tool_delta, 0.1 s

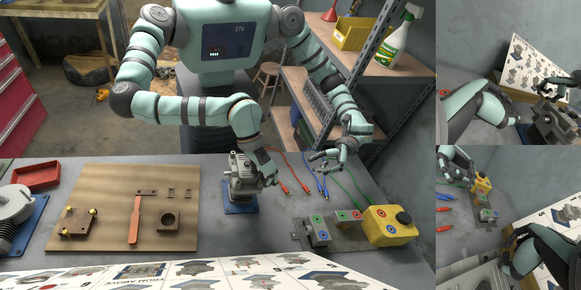R 146 517 370, 0 100 2, 62 1 -78, 1, tips 15 29 89, 18 49 92, 6 37 59. L 314 521 439, -96 26 -8, -9 0 100, 12, tips 13 -22 104, 13 -56 105, 5 -37 62. Base. Camera 678, 4 72 69, 100 -6 0

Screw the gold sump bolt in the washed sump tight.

R501500500499500559499t501508497i499488493m500500497 L500500500500500500501t500500500i500500500m500500500 B500500500
